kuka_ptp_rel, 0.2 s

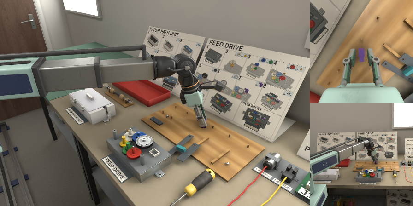R joints 29 89 146 147 -8 -70 -156, 759 -422 41, 22 -26 -94, -78 -63 0, 32. Torso joints 634. Base. Camera 203 -847 512, 54 68 -50, 77 -63 -4

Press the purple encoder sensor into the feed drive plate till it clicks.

GRIP(0.3)
